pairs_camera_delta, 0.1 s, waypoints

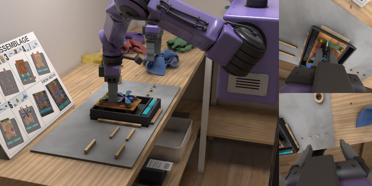R 57 -153 1633, -1 93 37, 29 -35 89, 94. L -91 15 1418, -1 93 37, 2 -37 93, 23. Base. Camera 597, 1 -93 -36

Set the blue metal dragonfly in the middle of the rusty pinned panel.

R: position x=+0 y=+0 z=-1 rotation rx=-0.1 ry=-0.5 rz=-0.3 grip=+1 | L: position x=+3 y=-36 z=-22 rotation rx=+0.1 ry=-0.4 rz=+0.1 | base forward=+0 left=+0 turn_left=-0.1
